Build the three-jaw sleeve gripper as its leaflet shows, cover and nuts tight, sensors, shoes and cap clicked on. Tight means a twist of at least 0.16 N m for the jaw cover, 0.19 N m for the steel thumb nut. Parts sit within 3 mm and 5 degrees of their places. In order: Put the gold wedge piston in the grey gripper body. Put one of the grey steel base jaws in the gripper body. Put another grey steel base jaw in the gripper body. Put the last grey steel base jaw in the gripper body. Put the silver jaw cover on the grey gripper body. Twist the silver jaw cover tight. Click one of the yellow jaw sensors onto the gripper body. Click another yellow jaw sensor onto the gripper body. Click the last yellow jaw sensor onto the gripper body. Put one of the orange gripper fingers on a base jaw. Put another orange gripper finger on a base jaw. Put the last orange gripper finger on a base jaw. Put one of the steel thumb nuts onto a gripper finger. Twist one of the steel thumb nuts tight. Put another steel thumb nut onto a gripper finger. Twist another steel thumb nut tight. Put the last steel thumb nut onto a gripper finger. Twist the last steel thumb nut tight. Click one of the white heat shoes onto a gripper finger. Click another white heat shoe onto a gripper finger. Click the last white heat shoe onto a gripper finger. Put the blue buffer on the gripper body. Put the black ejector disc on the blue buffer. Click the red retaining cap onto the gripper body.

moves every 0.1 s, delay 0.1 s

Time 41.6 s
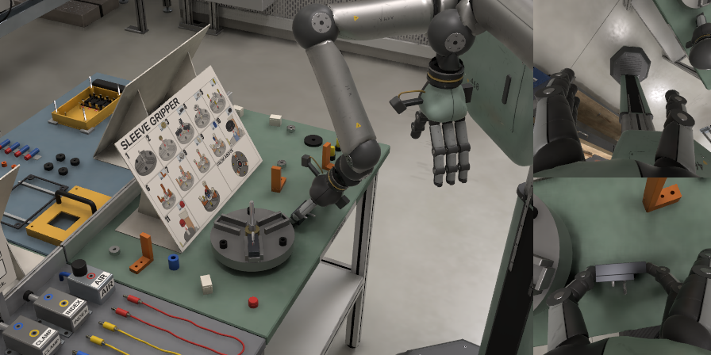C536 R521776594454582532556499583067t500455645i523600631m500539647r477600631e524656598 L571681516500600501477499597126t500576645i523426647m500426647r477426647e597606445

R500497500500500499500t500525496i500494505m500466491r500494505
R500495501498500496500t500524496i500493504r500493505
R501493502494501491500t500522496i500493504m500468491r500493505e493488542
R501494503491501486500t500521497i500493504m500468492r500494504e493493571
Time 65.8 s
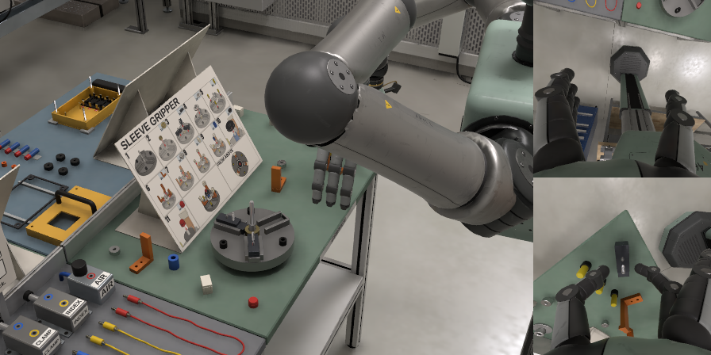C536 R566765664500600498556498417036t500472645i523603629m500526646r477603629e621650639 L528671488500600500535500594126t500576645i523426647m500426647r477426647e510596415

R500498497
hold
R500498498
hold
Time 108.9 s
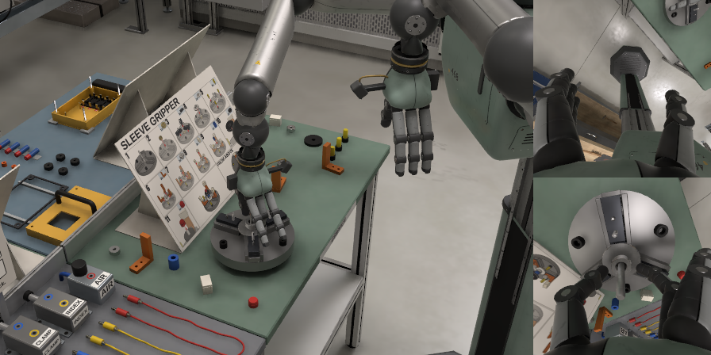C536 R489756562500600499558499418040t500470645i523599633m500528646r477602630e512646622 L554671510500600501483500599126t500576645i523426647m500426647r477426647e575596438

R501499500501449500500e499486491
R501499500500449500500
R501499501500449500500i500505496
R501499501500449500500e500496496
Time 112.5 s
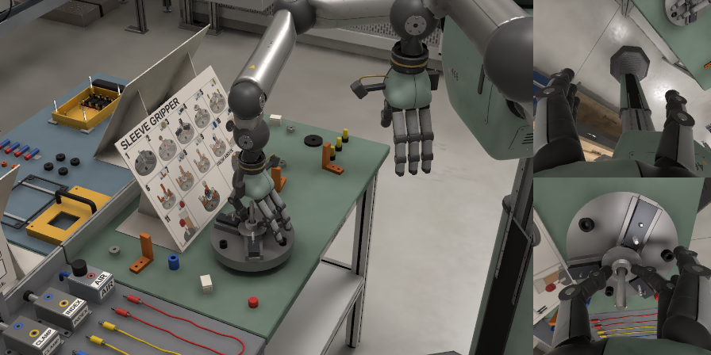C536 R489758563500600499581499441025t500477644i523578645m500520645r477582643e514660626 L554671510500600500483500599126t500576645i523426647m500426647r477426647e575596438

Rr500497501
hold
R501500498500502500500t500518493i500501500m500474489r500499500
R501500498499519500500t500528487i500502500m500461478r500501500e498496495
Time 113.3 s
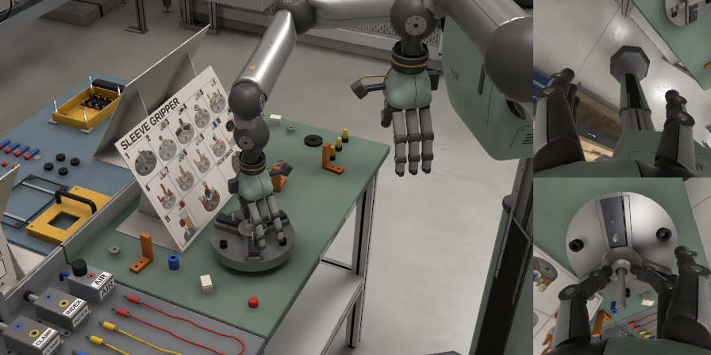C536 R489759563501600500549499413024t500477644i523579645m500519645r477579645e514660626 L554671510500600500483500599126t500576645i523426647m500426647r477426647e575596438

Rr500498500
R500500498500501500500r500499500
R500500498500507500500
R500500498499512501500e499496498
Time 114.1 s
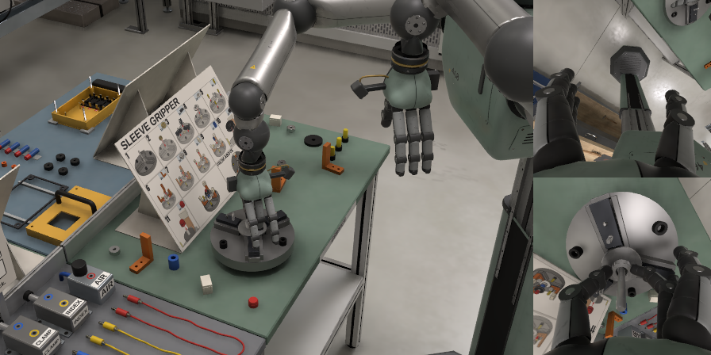C536 R489759563501600499537499407024t500477644i523578645m500519645r477578645e513659625 L554671510500600500483500599126t500576645i523426647m500426647r477426647e575596438

R500499498500512500500
R500499498500510501500
hold
hold
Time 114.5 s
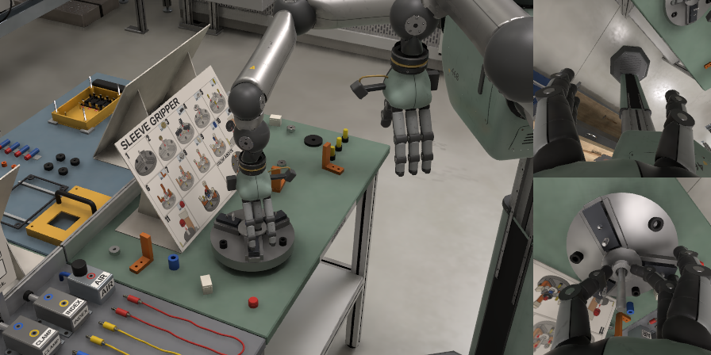C536 R490759563501600500526500403024t500477644i523578645m500519645r477578645e514660625 L554671510500600500483500599126t500576645i523426647m500426647r477426647e575596438

hold
R498500498499506500500
R498500498499512500500e499497497
R498499499500509501500
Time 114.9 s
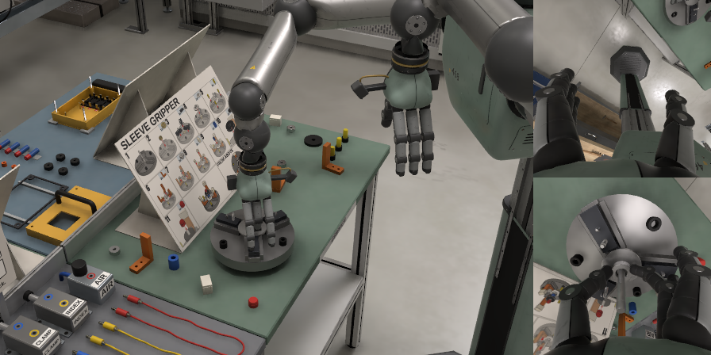C536 R490759563501600499520499402022t500478644i523578645m500518645r477578645e514660626 L554671510500600500483500599126t500576645i523426647m500426647r477426647e575596438

hold
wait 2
Rt500524490m500468484
R496499499500499501500t500508497m500488496
R496499499500498501500t500499500m500499500
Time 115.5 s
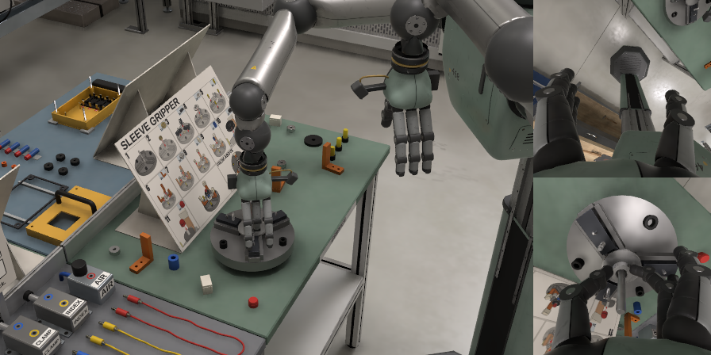C536 R490759563501600500514500401022t500478644i523578645m500518645r477578645e514659625 L554671510500600500483500599126t500576645i523426647m500426647r477426647e575596438

Rm500500499
R497499499500498501500m500500499
R498498499500496500500t500500499m500500499
R499494499500484500500t500498499i500502499m500502500r500502499
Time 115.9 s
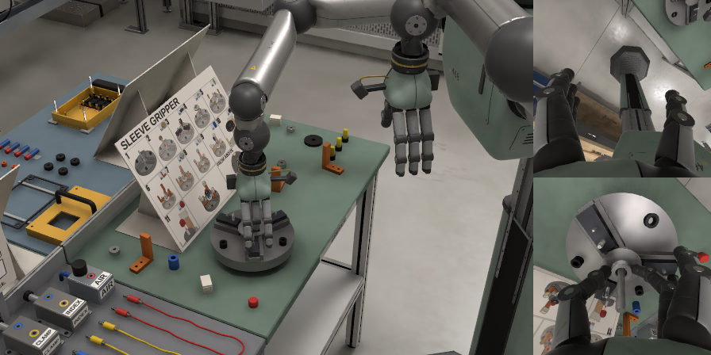C536 R490759563501600500516500401028t500475644i523578645m500521645r477578645e513659625 L554671510500600501483500599126t500576645i523426647m500426647r477426647e575596438

R500491499499473500500t500495500i500509496m500506501r500509495
R502493500500480500500t500494501i500513493m500507502r500516491
R501497501500493501500t500496501i500514492r500516490
R501499500t500498501i500513491m500503501r500514490
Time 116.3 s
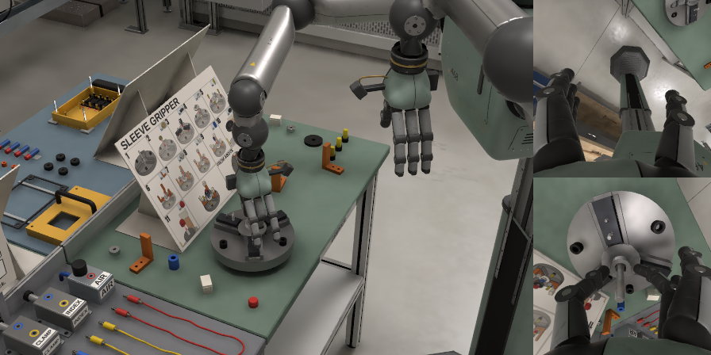C536 R489757562501600499540499408034t500472644i523583642m500524645r477583642e513656625 L554671510500600501483500599126t500576645i523426647m500426647r477426647e575596438

Ri500511492r500510493
Ri500508493
Ri500505496r500504497
hold
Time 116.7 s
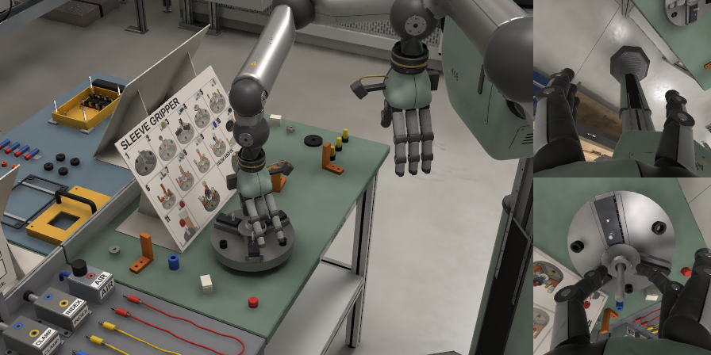C536 R489756562500600499543499410041t500469645i523599632m500528647r477601631e513656625 L554671510500600501483500599126t500576645i523426647m500426647r477426647e575596438

Ri500502499
hold
hold
R501503501500500499500
R501507502500500498500t500502500m500498500
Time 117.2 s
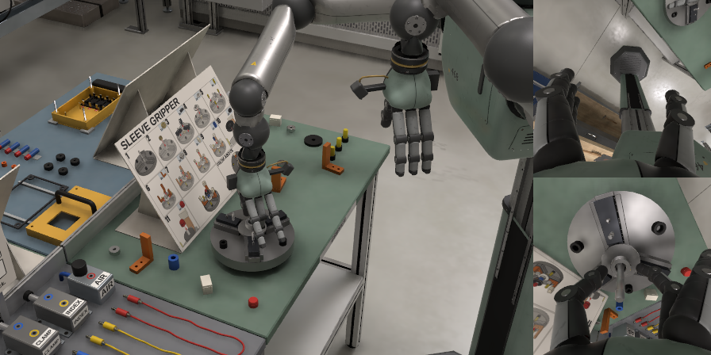C536 R489756562500600499543499410041t500469645i523603629m500528647r477603629e513656625 L554671510500600501483500599126t500576645i523426647m500426647r477426647e575596438

R501505502t500505500m500495500
Rt500509500m500491500
R501499501t500505500m500495500
Rt500505500m500495500
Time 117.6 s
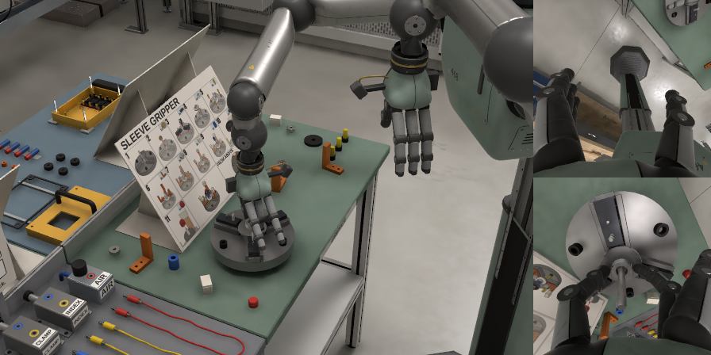C536 R489759563502600499543498410033t500473645i523603629m500524647r477603629e513657625 L554671510500600501483500599126t500576645i523426647m500426647r477426647e575596438

Rt500501500m500498500
Rt500513496i500498501m500480493r500498502
Rt500524490i500495504m500464482r500495504
Rt500530486i500494505m500458475r500492506
Rt500526487i500494505m500462478r500493505
R501499501499501500500t500526489i500494505m500463480r500494505
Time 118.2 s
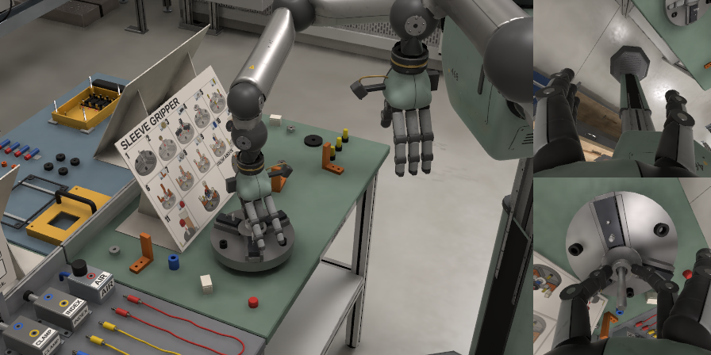C536 R489759563502600499543498410024t500478645i523598633m500519646r477598633e513657625 L554671510500600501483500599126t500576645i523426647m500426647r477426647e575596438

R501499500499506500500t500524490i500493505m500465482r500493504
R501498500500511500500i500493505r500493504
R501499500501513500500t500523490i500493504m500466482r500493504
R501499500501514500500t500523491i500494504m500466483r500493504
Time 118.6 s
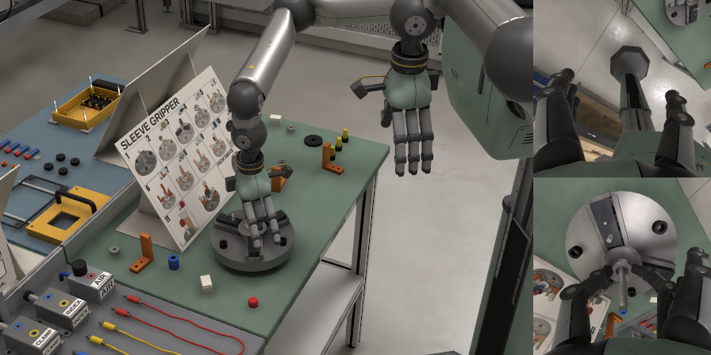C536 R489759563502600498535498406024t500478644i523591639m500520646r477589639e513658626 L554671510500600500483500599126t500576645i523426647m500426647r477426647e575596438

R501499500500515500500t500522491i500495503r500493504
R501499500500515500500i500495502m500467483r500493504
R501499501500510500500i500498501m500467484r500494503
Ri500498501
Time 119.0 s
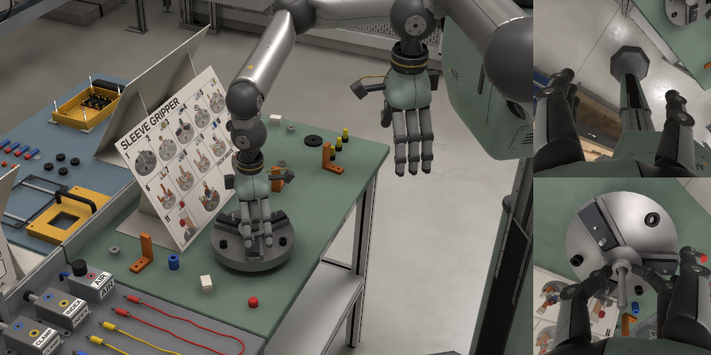C536 R489759563502600499515498401024t500478645i523584643m500520646r477581644e514660626 L554671510500600501483500599126t500576645i523426647m500426647r477426647e575596438

Ri500496502
Ri500497501m500467484
Rt500517494i500499500m500474489
R502499500500502501500t500506498i500502499m500491497
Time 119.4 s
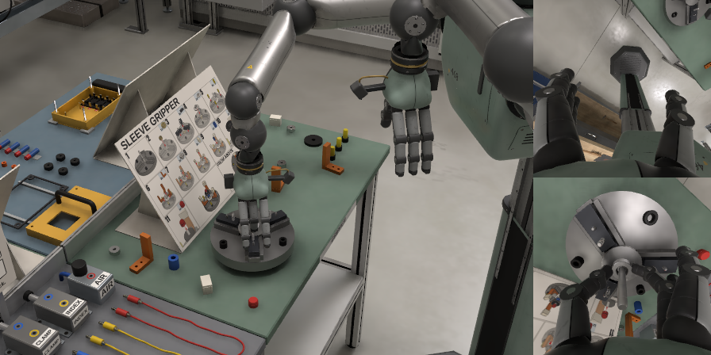C536 R489759563503600499513498401024t500478645i523580644m500520646r477578645e514660626 L554671510500600501483499599126t500576645i523426647m500426647r477426647e575596438

R502499500500503501500t500499500i500503499m500500501
R502498500500502500500m500501500
R501498500500500500500
R500498500t500500499m500500499
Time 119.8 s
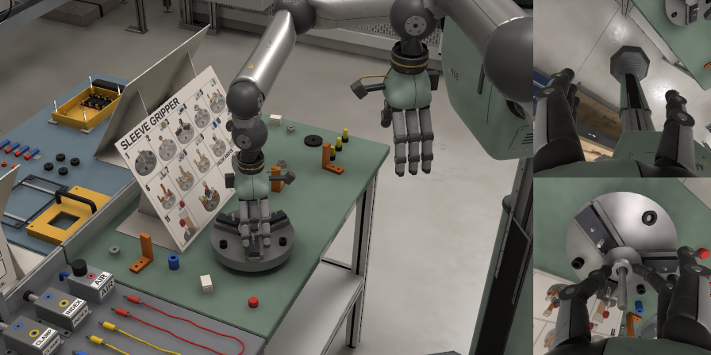C536 R489758563502600498511498401028t500476645i523583643m500522647r477578645e514660626 L554671510500600500483500599126t500576645i523426647m500426647r477426647e575596438

Rt500497500m500502500
R501498500t500493500i500506496m500507500r500508496
Rt500493500i500512493r500514492
Rt500496500i500515490r500514492
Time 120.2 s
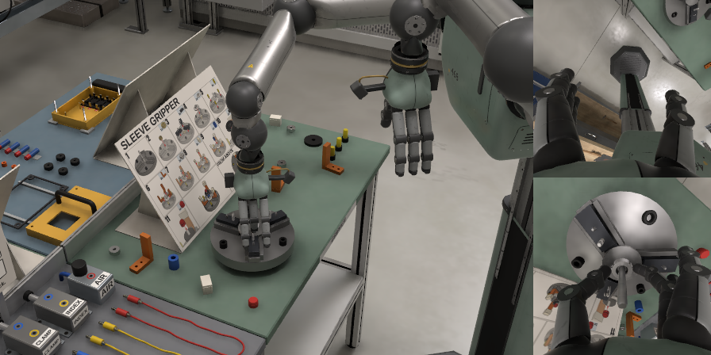C536 R489758563502600498512498401033t500473645i523584643m500525647r477579645e514660626 L554671510500600501483500599126t500576645i523426647m500426647r477426647e575596438

Rt500499500i500512491r500513491
R501497500i500508494r500512492e498494496
R500487500i500505495m500503499r500509493e497481497
R500474500m500501499r500506495e496474497
